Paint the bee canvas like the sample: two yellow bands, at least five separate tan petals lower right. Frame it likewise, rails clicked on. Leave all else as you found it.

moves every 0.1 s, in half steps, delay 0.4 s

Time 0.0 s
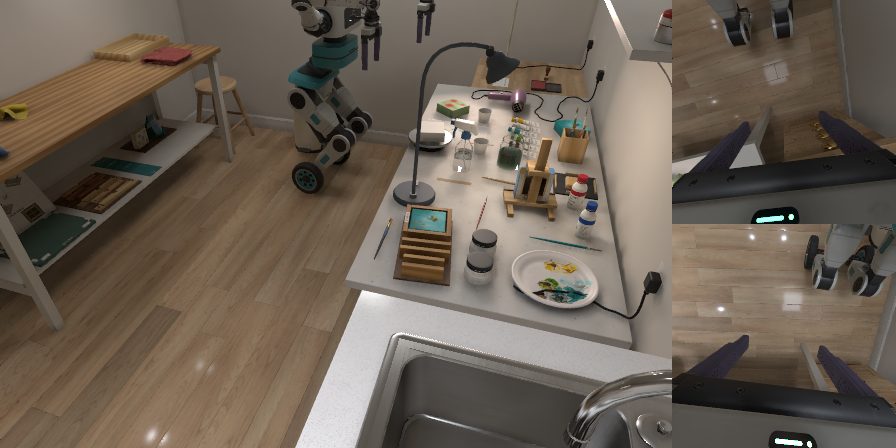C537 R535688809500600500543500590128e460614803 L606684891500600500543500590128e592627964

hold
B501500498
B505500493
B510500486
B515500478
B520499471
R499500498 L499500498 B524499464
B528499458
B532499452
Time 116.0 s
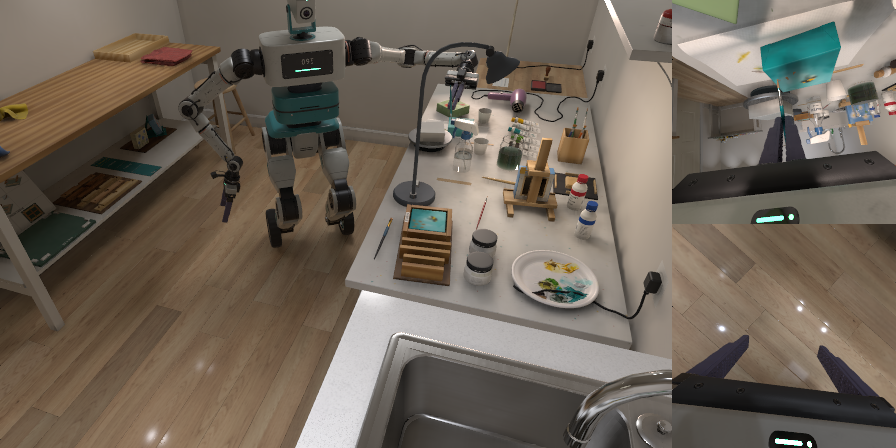C537 R357831719467594491475500597128e341703735 L610699710461544419590500456007e577680809

L500506500
L500498500
L501492504
L504494519e495506503
L507498534
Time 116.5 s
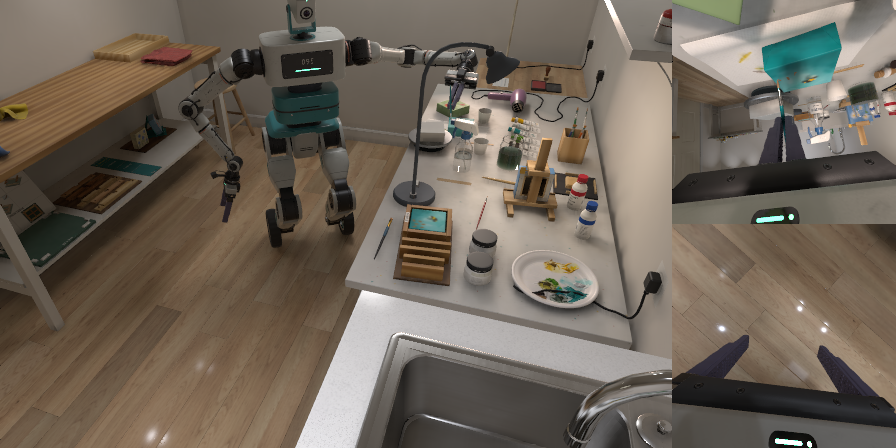C537 R357830719467594491475500597128e341703735 L609699710461544419590500456007e576680809

L507502527
L503506508
L500508500
L500506500
hold
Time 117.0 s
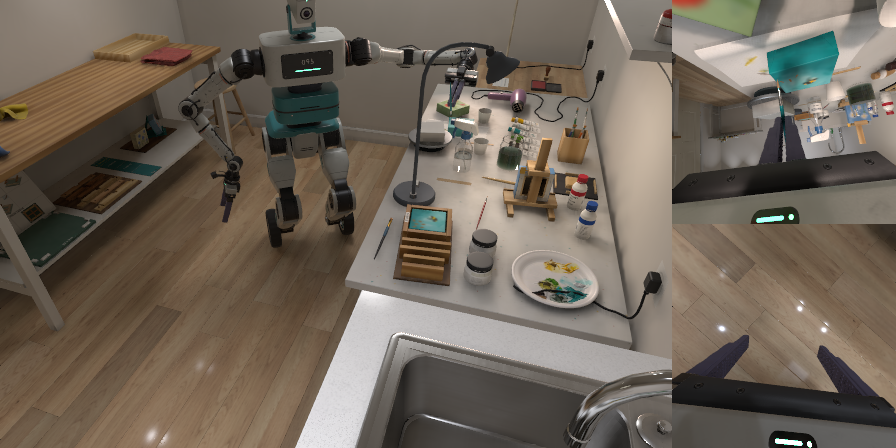C537 R358830719467594491475500597128e341703735 L611698715461544419590500457007e575681810

hold
L502498499498500501500
L503494500497500502500
L503496500497500502500
L502502499
L502506499
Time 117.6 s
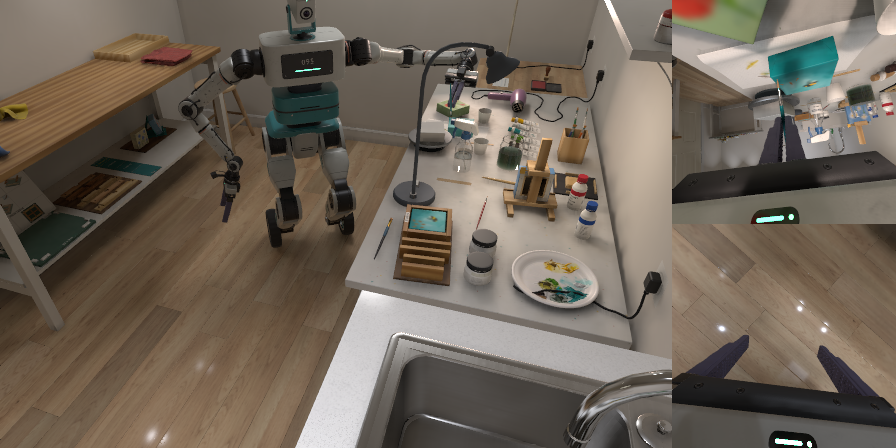C537 R357831719467594491475500597128e341703735 L611699715461544419590500456007e575681811

L502504499
L500500497
L501496494
hold
L502502499
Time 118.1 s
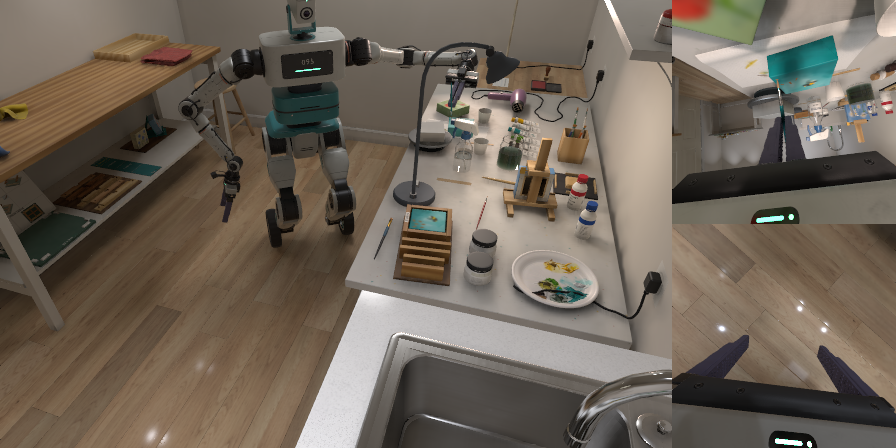C537 R358831719467594491475500597128e341703735 L611699715460542418590500456007e575681810

L500506500
hold
L500500497
L501496494
hold
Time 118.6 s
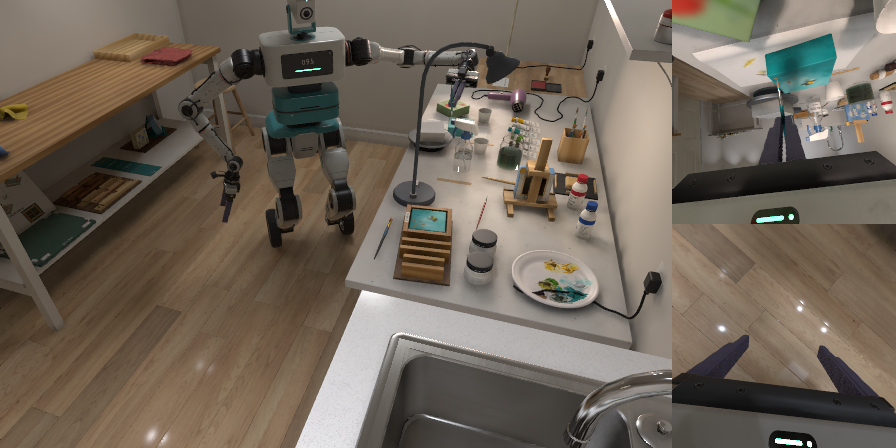C537 R357831719467594491475500597128e341703735 L611699715460542418590500456007e575681810

L502502499
L500506500
L500504500
L500498500
L502494499
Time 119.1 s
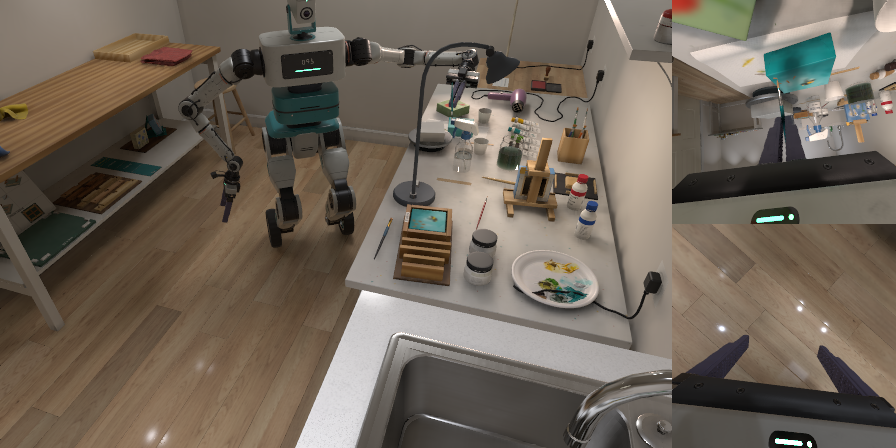C537 R357831719467594491475500597128e341703735 L611699714460542418590500456007e576681810

L510494493e507502490
L515498487
L512504489
L505506497
L500506500
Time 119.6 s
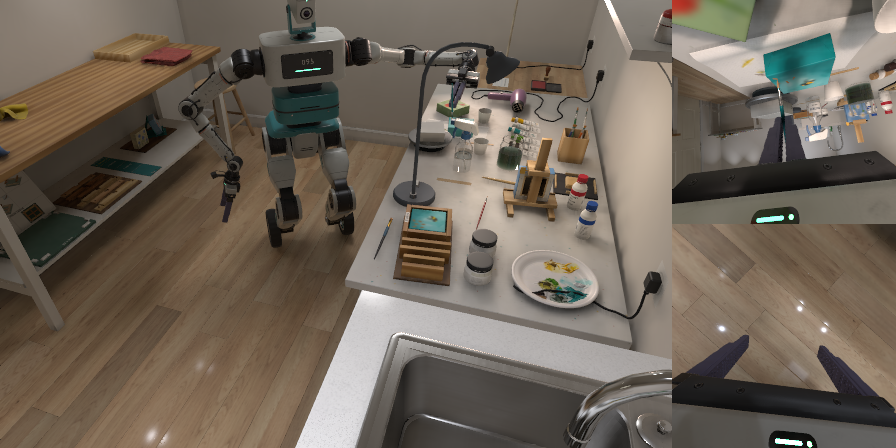C537 R357830719467594491475500597128e341703735 L612699714460542418590500456007e576680810

hold
L501500504
L502496506
L502498503
L500502500
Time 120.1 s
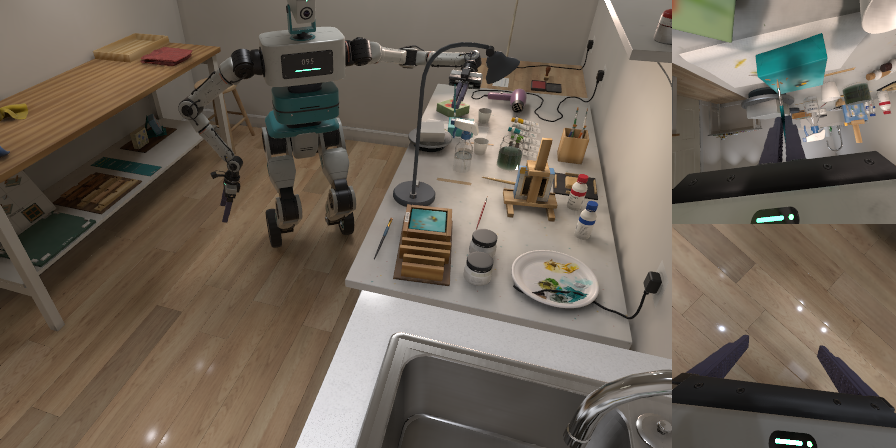C537 R357830719467594491475500597128e341703735 L614699712460542418590500456007e578680807

L500506500
hold
L501500502
L502496503
hold
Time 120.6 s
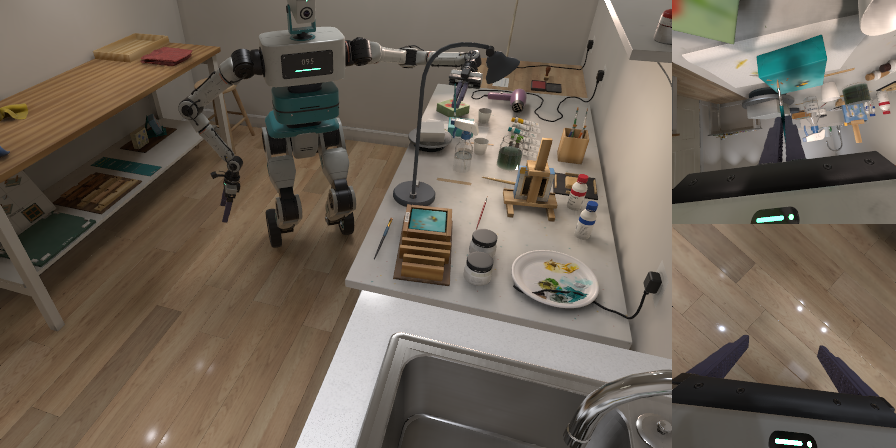C537 R358831719467594491475500597128e341703735 L614699713460542418590500456007e578680808

L500502500
L500506500
L501506502
L501500504
L501496504
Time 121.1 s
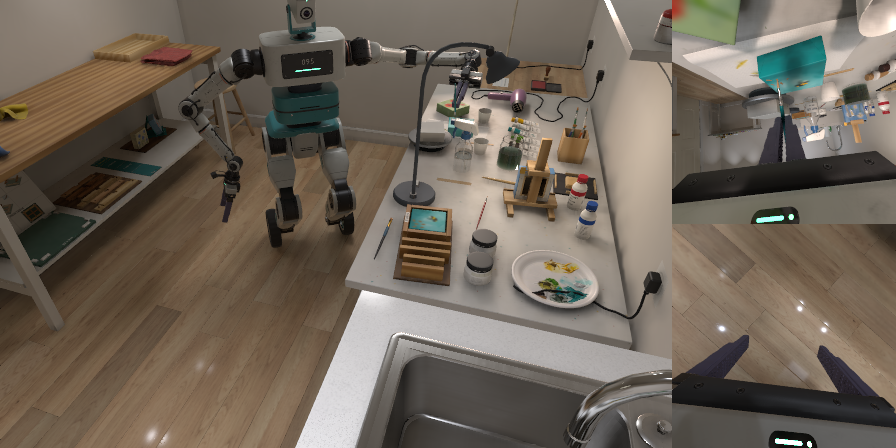C537 R357831719467594491475500597128e341703735 L614699713460542418590500456007e578680808

L501498502
L500502500
L500506500
hold
L500500500
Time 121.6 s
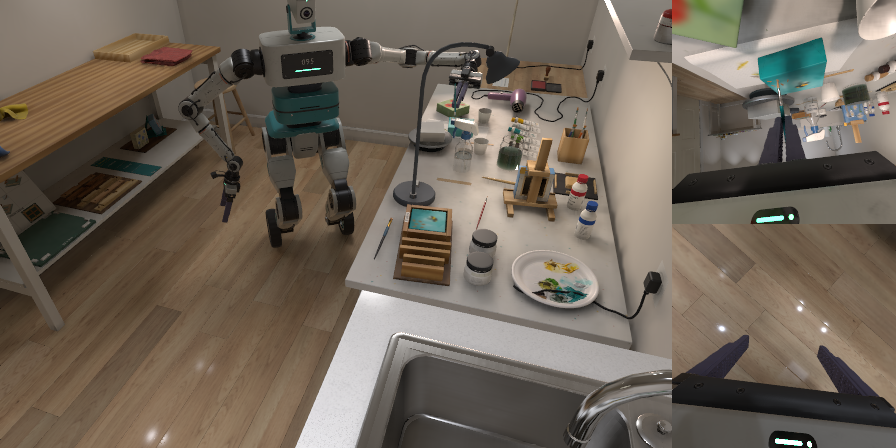C537 R357830719467594491475500597128e341703735 L614699714460542418590500456007e578680808

L503494500
L510494500
L519498499e511498487
L514504500e507502490
L504506499e502502496
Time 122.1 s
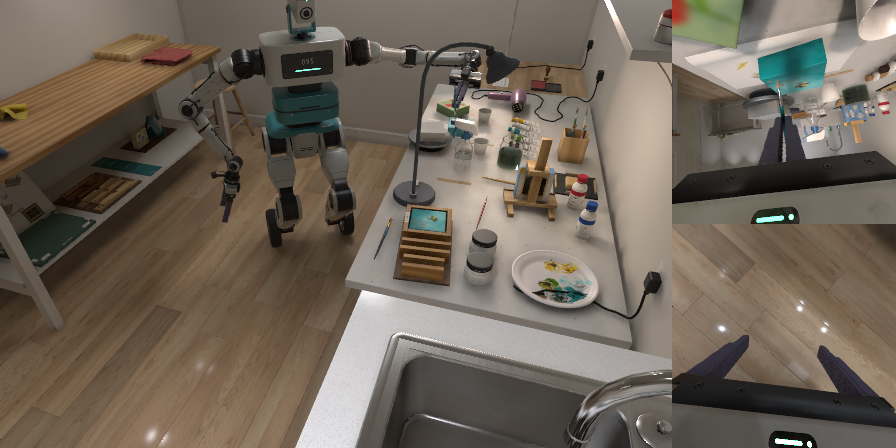C537 R357831719467594491475500597128e341703735 L615699714460542418590500456007e578680808

L500506500e497506500
L500506500e498502501
Le498500501
hold
hold
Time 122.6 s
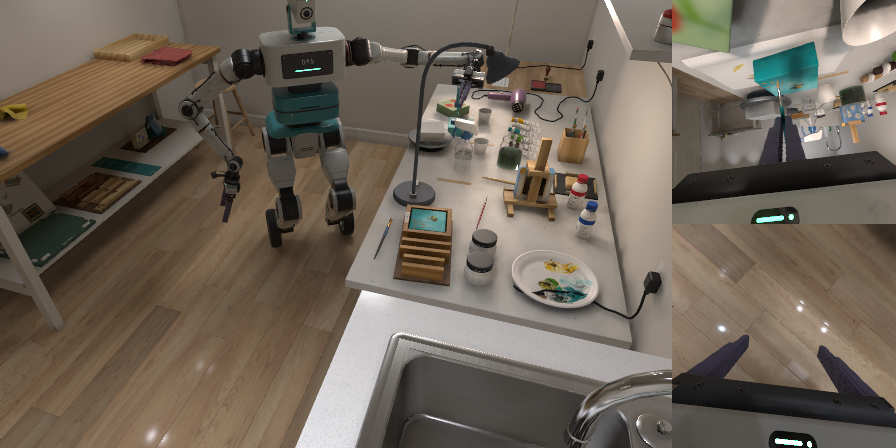C537 R357830719467594491475500597128e341703735 L617699714460542418590500456007e579680806

hold
L504498502498500501500
L506494505495500503500
L505498504
L503502500
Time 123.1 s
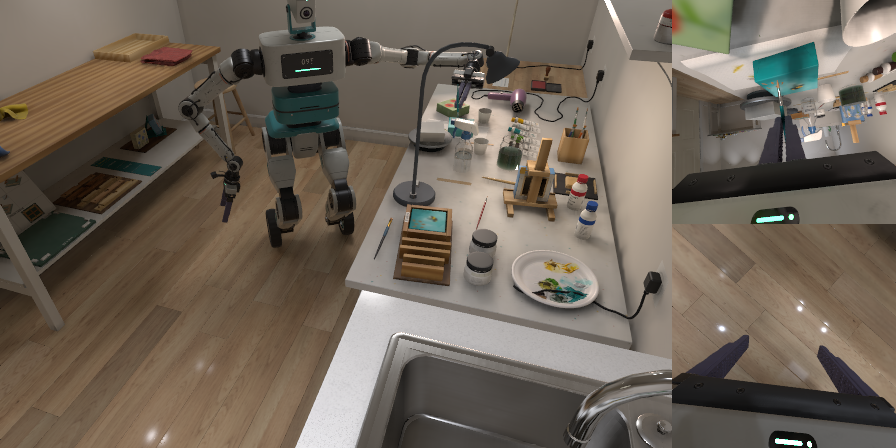C537 R357831719467594491475500597128e341703735 L617700714460542418590500456007e579680806

L500504500
L500504500
L503500500
L504496499
L503498500
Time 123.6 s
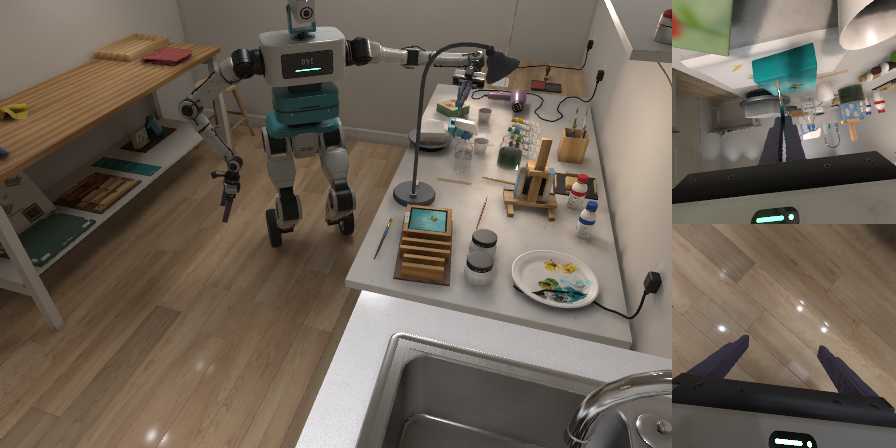C537 R358831719467594491475500597128e341703735 L618699714460539417590500456007e579680806

L501502502
L500506500
hold
L503500500
L506496501
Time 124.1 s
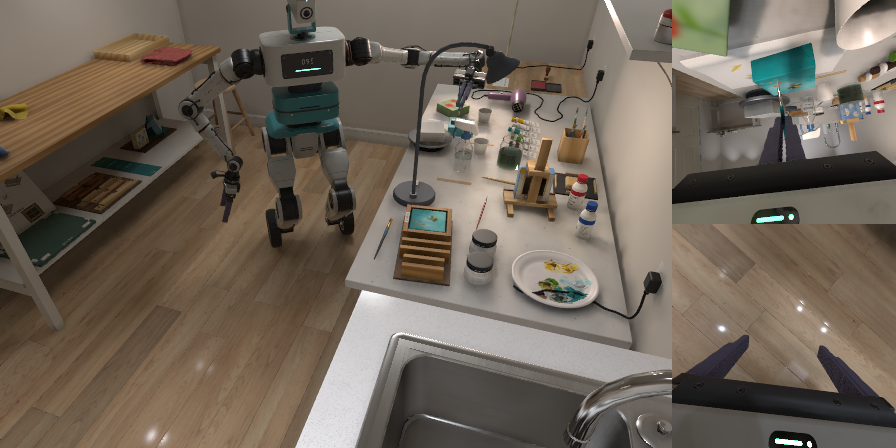C537 R357830719467594491475500597128e341703735 L619699714460539417590500456007e580680805

hold
L500502500
L500506500
hold
L500498500
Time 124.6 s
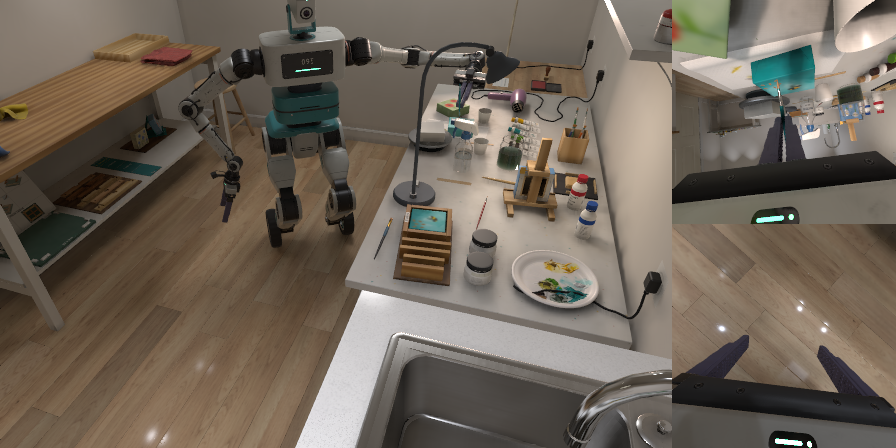C537 R357830719467594491475500597128e341703735 L619699715460539417590500456007e580679805

L498494497
L490494480
L484498467
L487502475
L496506491
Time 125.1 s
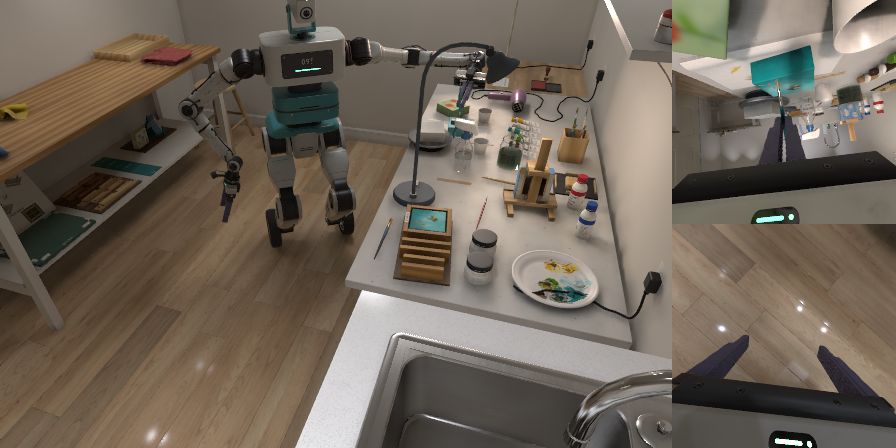C537 R357830719467594491475500597128e341703735 L619699715460539417590500456007e580679805

L500506500e497508500
L500504500e497508500
L499500498e497506500
L498496497
L498498497
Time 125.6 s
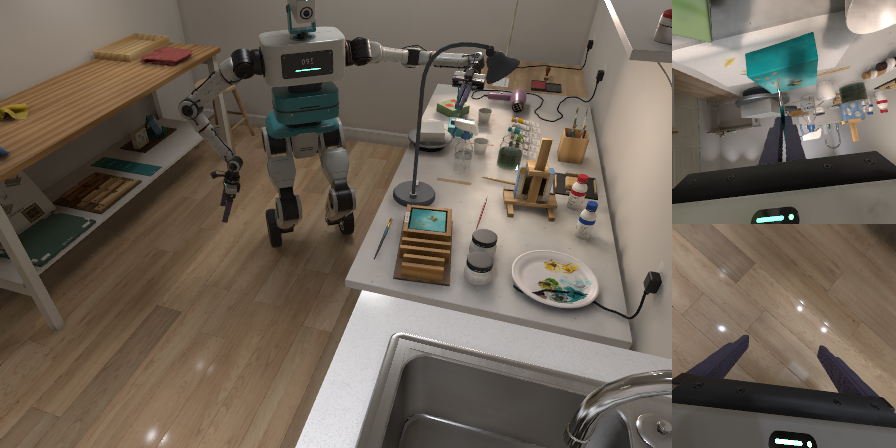C537 R358830719467594491475500597128e341703735 L617700709460539417590500456007e580680805

L499502498
L500506500
hold
L501498502
L501490502
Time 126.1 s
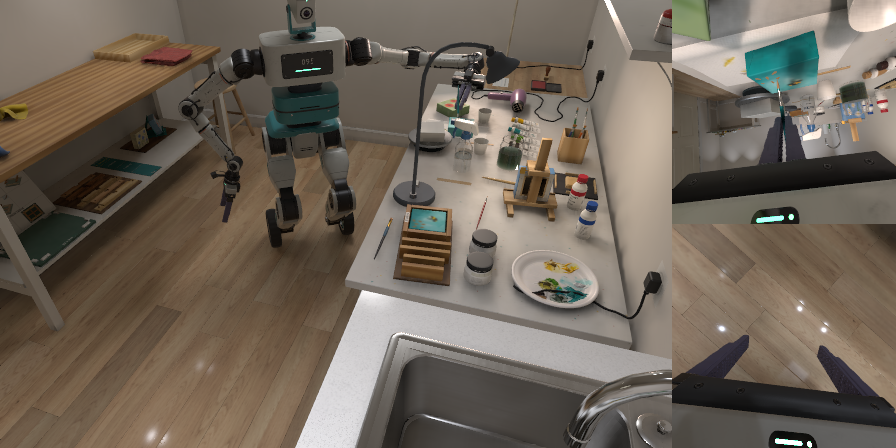C537 R357831719467594491475500597128e341703735 L616699709460539417590500456007e580680804

L502488503503500498500
L506492505507500495500
L511494509513500493500
L516492513517500493500
L519492516519500492500
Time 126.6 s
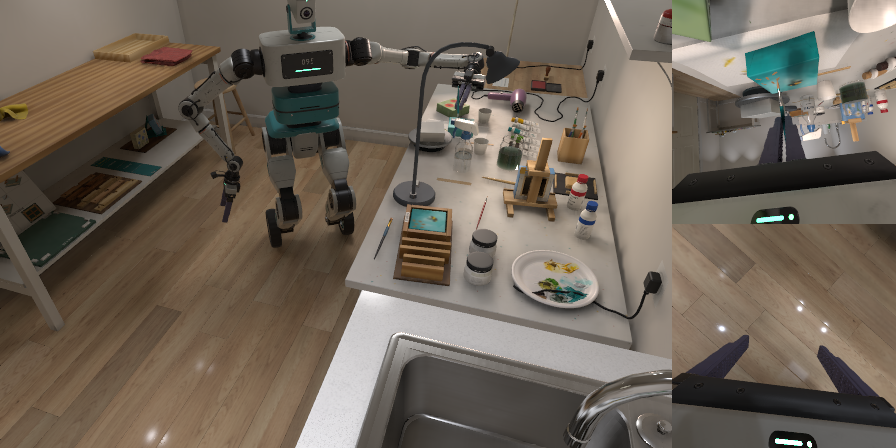C537 R357830719467594491475500597128e341703735 L617699709460539417590500457007e580680805

L519494516520500490500
L519494516520500490500
L519494516519500492500
L514496512514500492500
L509496509509500496500
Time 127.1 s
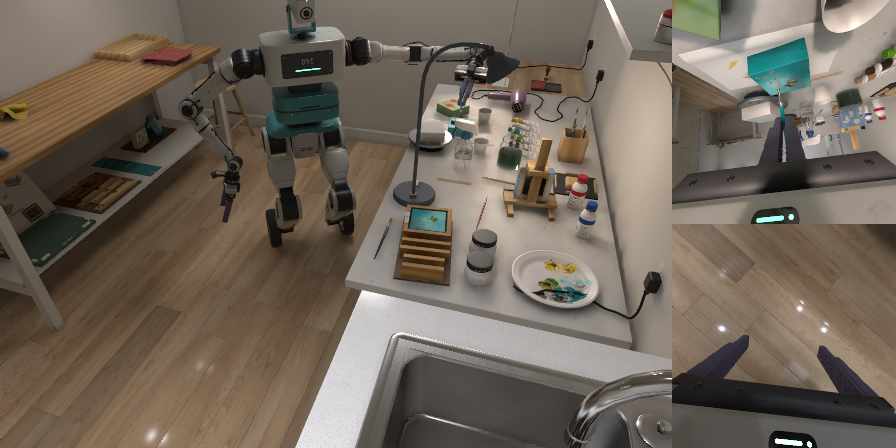C537 R357830719467594491475500597128e341703735 L621696713463554424590500457007e583673803

L503498505505500497500
hold
hold
hold
hold
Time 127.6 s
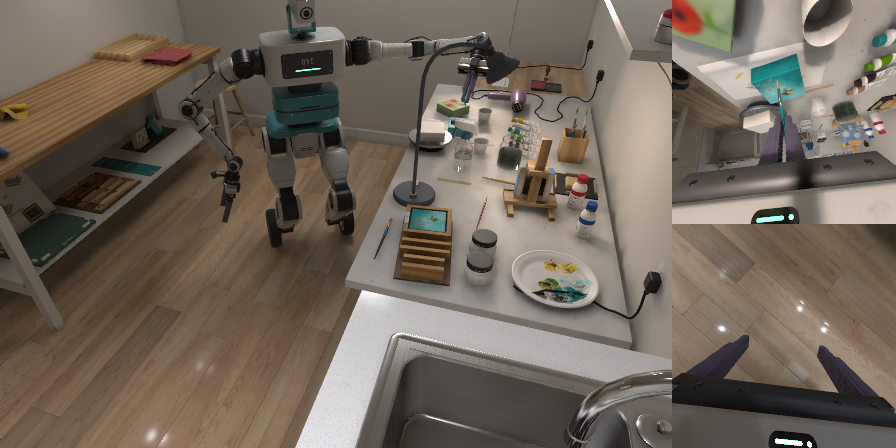C537 R357831719467594491475500597128e341703735 L624695716467566432590500457007e585669802

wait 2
L503482493
L506466484500498500500
L514460458500494500500e520490469
L523460432500488500500
L529470410500482500500
L533482398499478498500
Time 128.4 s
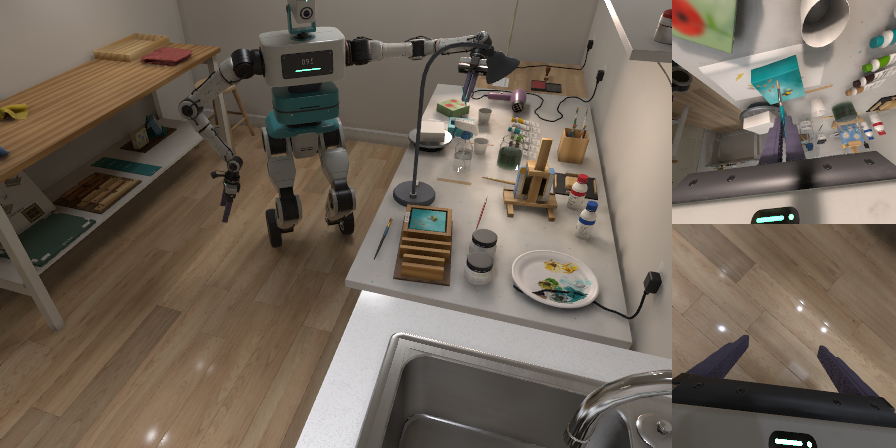C537 R357830719467594491475500597128e341703735 L625693715468566432590500457007e586668800

L538488394497476500500
L539488393497476500500
L539486393497476500500
L539486393497476500500
L541486395497476500500
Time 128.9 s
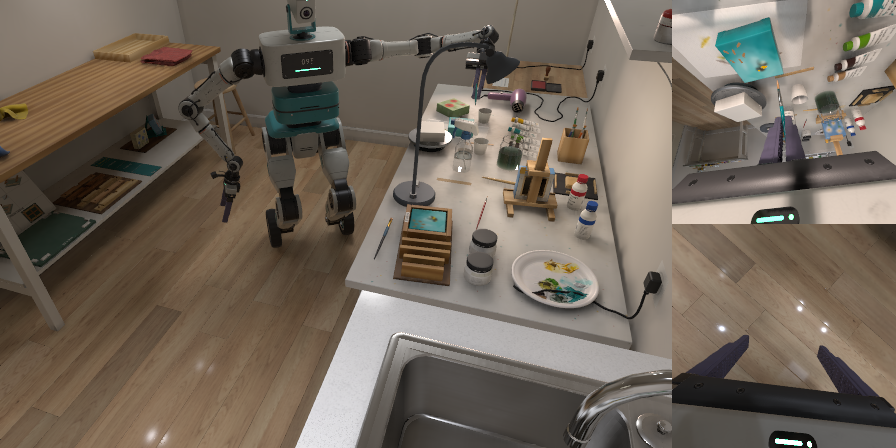C537 R357831719467594491475500597128e341703735 L631685696476566429595500468007e592663790

L541484395494476499500
L542482397494476499500
L539482403494476499500e500468421
L531486424496482498500e495474437
L522486452496488498500
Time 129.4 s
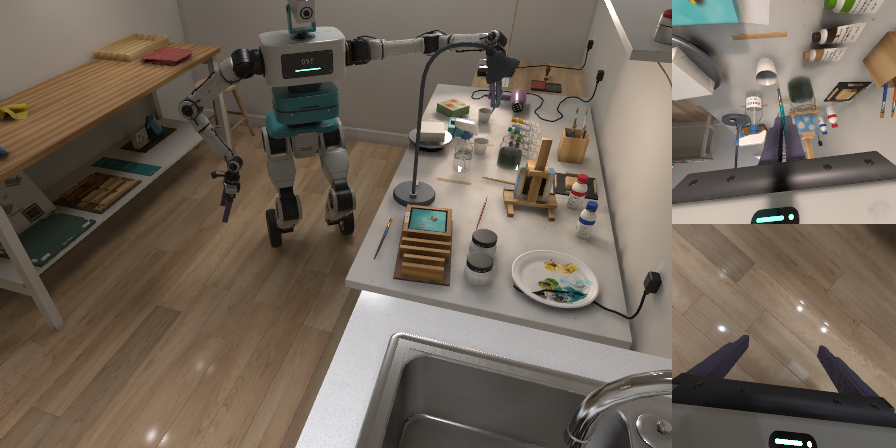C537 R357830719467594491475500597128e341703735 L641681667491565424599500489007e597655772

L513496476498492501500
hold
hold
hold
hold
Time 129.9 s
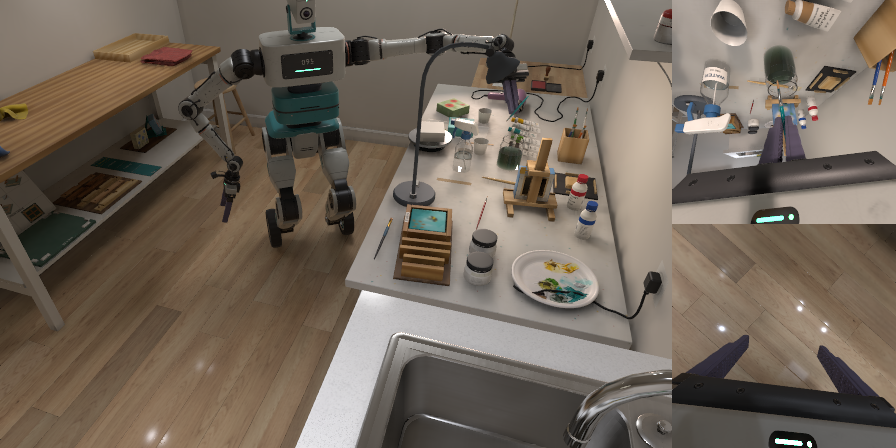C537 R357830719467594491475500597128e341703735 L650677644505562422600500506007e597649753

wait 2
L501500487494500499500
L502498469486500498500
L504502450476500497500
L505508445472500498500
L505526459479500498500
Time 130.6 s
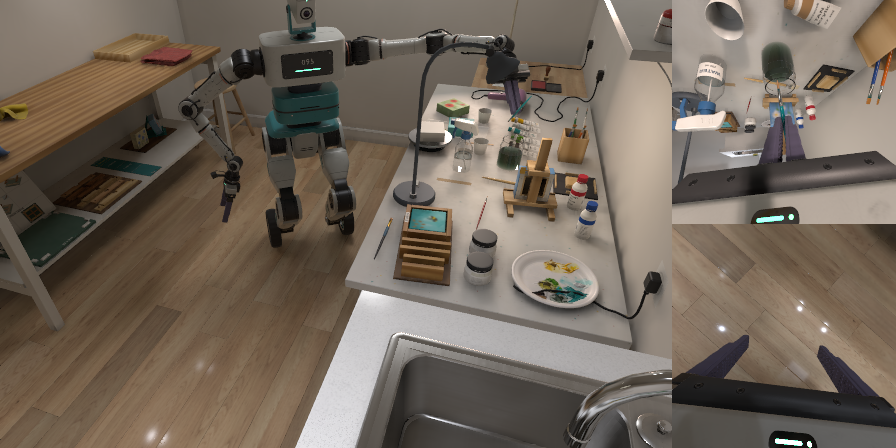C537 R357830719467594491475500597128e341703735 L650677644506562421600500508007e597649752

L502544479487500499500
L501554494
L501556504
L499554508
L499550508
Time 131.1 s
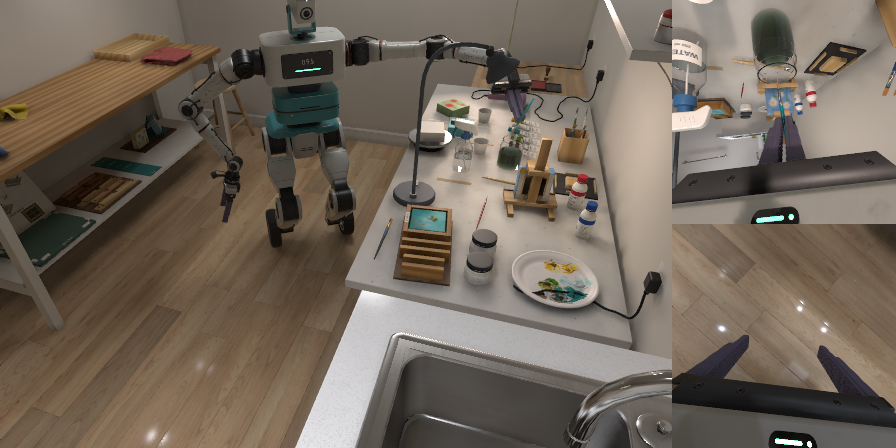C537 R358831719467594491475500597128e341703735 L651681632507545411600500507007e597655748

L500538507
L501524504
L499512496
L500504490
L498500504
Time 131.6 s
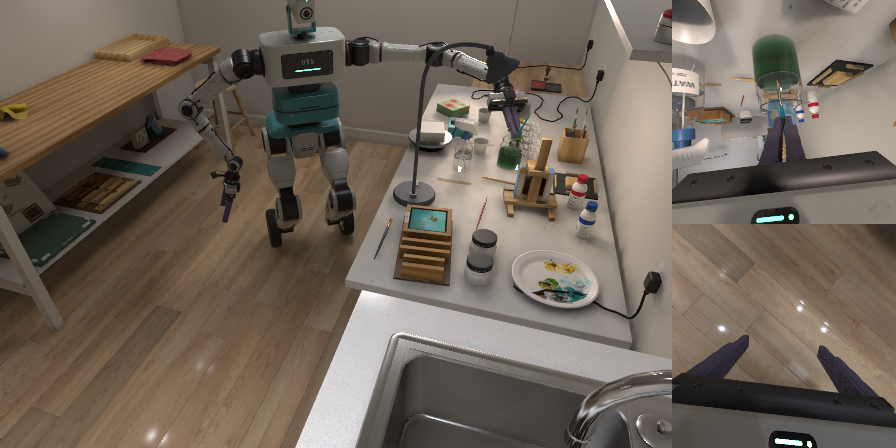C537 R357830719467594491475500597128e341703735 L651694633507544410600500507007e597659750

L498500521
L500500507
L500500483
L500500493
L500498517
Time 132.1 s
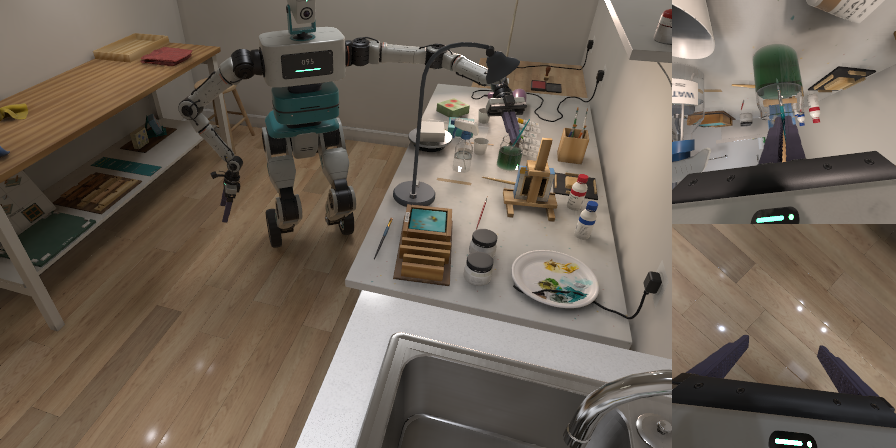C537 R357831719467594491475500597128e341703735 L651697633506544410600500507007e597660749

L502500506
L500502483
L498502494
L500498517
L502498506
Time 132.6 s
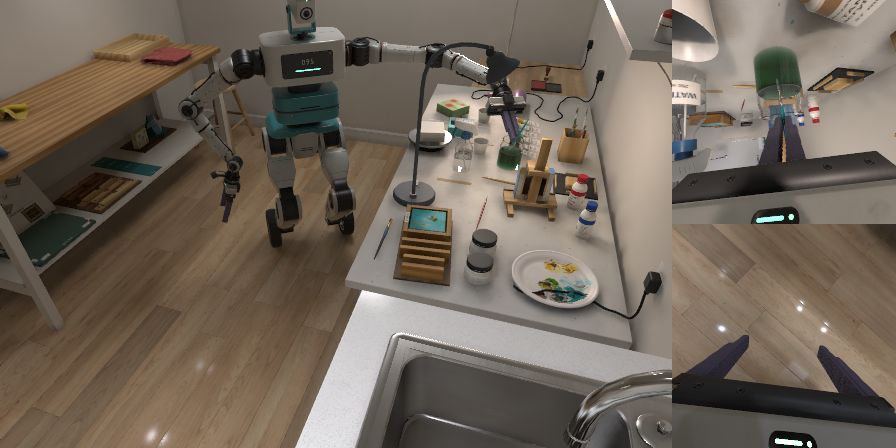C537 R357830719467594491475500597128e341703735 L651697635507544410600500508007e598660751

L500500483
L498502494
L500500517
L502498506
L500500483
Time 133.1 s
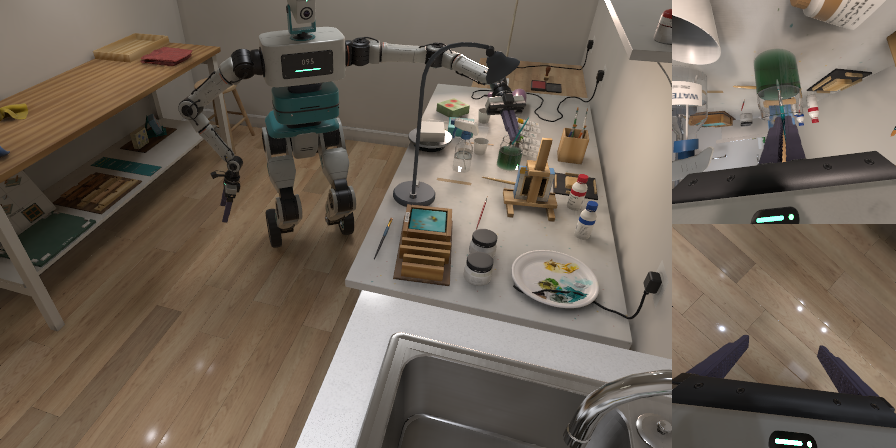C537 R357830719467594491475500597128e341703735 L651697634507544410600500507007e598660751

L498502494
L500500517
L500498514
L500498493
L501488487
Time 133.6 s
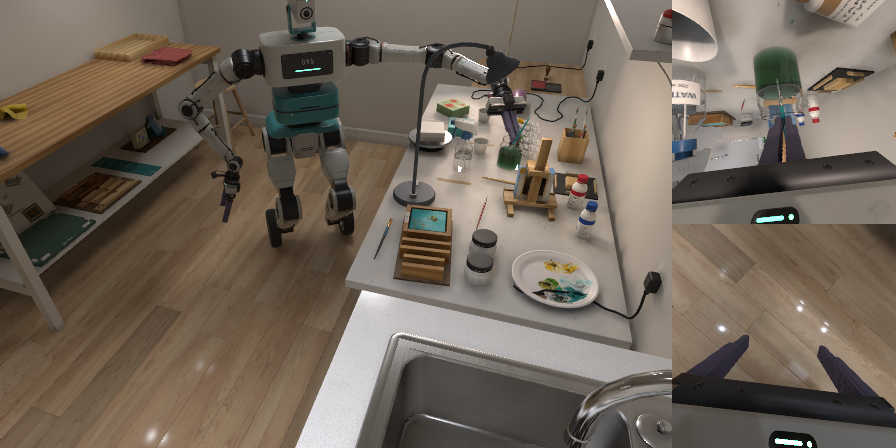C537 R357830719467594491475500597128e341703735 L651697633506544410600500507007e597661749

L501472492
L500450493
L500432490
L501424494
L500426500
